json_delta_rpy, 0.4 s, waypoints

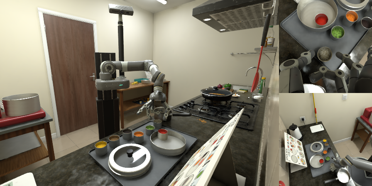R 577 231 73, 44 -23 -87, -43 -90 3, 68, tips 0 -47 176, 30 126 155, 0 44 178, -30 -25 119. Camera 1299 -174 419, -91 35 -22, 36 93 0

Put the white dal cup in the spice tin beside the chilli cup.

{"arm": {"position": {"x": -0.7, "y": 0.7, "z": -21.8}, "rotation": {"roll": 0.1, "pitch": 0.0, "yaw": 0.0}, "thumb": {"thumb_x": 0.0, "thumb_y": 0.4, "thumb_z": 0.0}, "middle": {"middle_x": 0.0, "middle_y": 0.1, "middle_z": -0.1}, "ring": {"ring_x": 0.0, "ring_y": 0.4, "ring_z": -0.4}}}
